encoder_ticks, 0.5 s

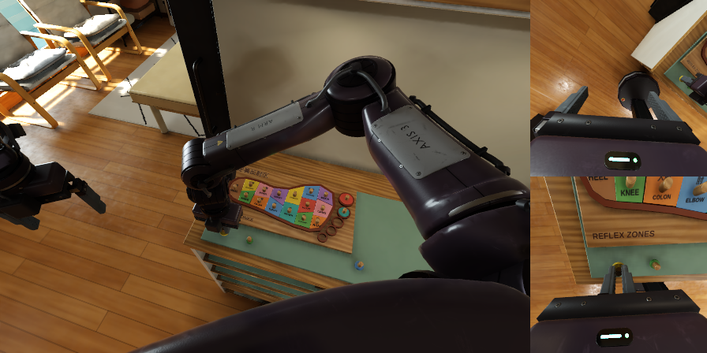R joints 88 7 -115 90 -65 -3 24, 417 13 50, 0 0 -100, -50 -86 0, 10. L joints 137 55 -136 115 -75 20 143, 435 289 255, 0 0 -100, 0 -100 0, 110. Torso joints 795. Base. Camera 126 -18 676, 56 -17 -81, -29 -96 0
3048,2127,743,3076,1307,2018,2316,10,3604,2672,502,3357,1198,2278,3670,110,795,0,0,2048

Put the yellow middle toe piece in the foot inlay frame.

3120,2341,729,3289,1297,2000,2295,0,3603,2673,501,3357,1200,2276,3669,110,796,0,0,2048
